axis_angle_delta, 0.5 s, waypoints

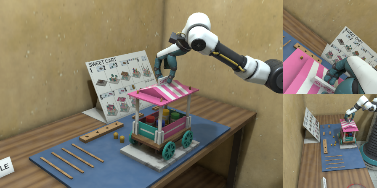R 608 -330 299, 0 -2 -100, 62 -78 2, 20, tips 15 29 124, 24 64 126, 7 65 125, -10 40 61, -22 39 55. Base. Camera 864 680 617, -16 -93 -34, -99 16 3

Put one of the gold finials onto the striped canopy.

position: 0.0 0.1 3.1; gripper: 3.5; thumb: 0.0 -0.8 0.0; index: 0.0 0.8 0.0; middle: -0.1 0.8 0.0; ring: 0.0 0.0 0.3; little: 0.1 0.0 0.3
base: 0.0 0.0 0.0
